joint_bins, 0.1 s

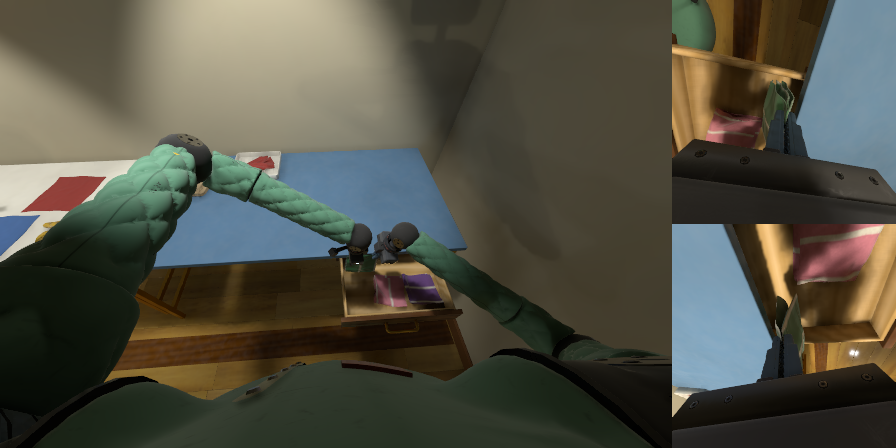R joints 8 42 -37 118 42 -75 -47, 578 -194 880, 20 29 -93, -98 0 -21, 3. L joints 79 12 -123 106 54 -64 20, 578 -104 880, 21 0 -98, 98 0 21, 4. Torso joints 916. Base. Camera 138 -9 1668, 61 -4 -79, -6 -100 0

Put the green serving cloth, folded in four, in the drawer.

125 128 128 126 121 137 126 2 126 127 126 127 118 126 133 0 128 128 128 128
